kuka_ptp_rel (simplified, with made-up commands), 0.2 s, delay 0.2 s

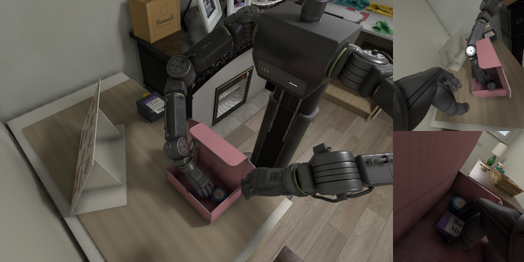R joints 66 18 -100 65 117 -48 -59, 485 6 26, -19 0 -98, 0 100 0, 48, tips 13 9 104, 18 69 106, 3 69 105, -11 70 102, -23 71 92. L joints 99 62 -97 99 118 -60 -28, 509 214 305, -12 -7 -99, -49 87 -1, 35, tips 12 -15 104, 17 -63 106, 3 -64 106, -11 -64 102, -23 -65 92. Torso joints 773. Base. Camera 828 316 824, -47 -49 -73, -74 68 2

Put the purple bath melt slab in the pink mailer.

R: PTP_REL {A1 1.91, A2 1.01, A3 -1.24, A4 2.34, A5 0.85, A6 0.41, A7 1.27}
R: GRIP(53.4)
L: PTP_REL {A1 -0.08, A2 0.01, A3 -0.04, A4 0.04, A5 -0.05, A6 0.11, A7 -0.02}
L: GRIP(35.8)
SET_torso({t1 0.9})
